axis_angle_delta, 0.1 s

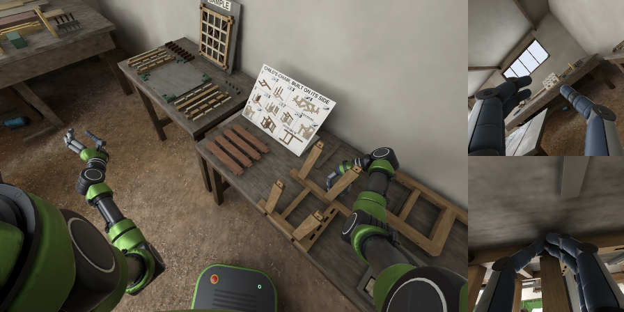R 529 -372 826, -43 27 -86, -61 -79 6, 3, tips 0 -10 145, 12 9 146, -12 11 146. L 529 683 1045, 62 73 30, 65 -26 -71, 45, tips 0 32 146, 12 -30 146, -12 -31 146. Base. Head 8 55. Camera 105 10 1630, 56 8 -82, 14 -99 0

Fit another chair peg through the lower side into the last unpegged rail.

right position: 0.0 0.0 0.0; gripper: 0.0; thumb: 0.0 0.2 -0.1; index: 0.0 -0.1 -0.1; middle: 0.0 -0.2 -0.1
left position: 0.0 0.0 0.0; gripper: 4.5; index: 0.0 0.0 0.0; middle: 0.0 0.0 0.0
base: 0.0 0.0 0.0
